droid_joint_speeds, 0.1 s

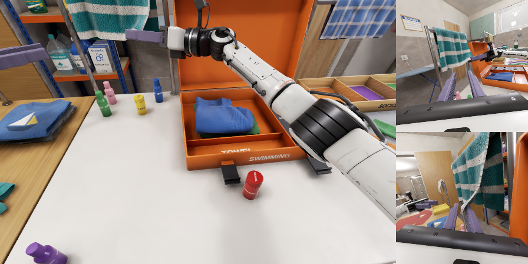R joints 79 2 -51 38 -54 39 -49, 732 124 1037, 42 91 0, 86 -39 -34, 23. L joints 66 62 -49 64 154 -59 104, 647 340 1027, 59 -81 0, -81 -59 0, 36. Torso joints 202. Base. Head -5 42. Camera 153 -7 1178, 74 -7 -67, -9 -100 0

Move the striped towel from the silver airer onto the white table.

[0.02, 0.04, -0.07, 0.05, 0.01, -0.03, 0.33, 0.82, 0.00, 0.00, 0.00, 0.00, 0.00, 0.00, 0.00, 0.72, 0.000, 0.000, 0.000, 0.00, 0.00, 0.00]
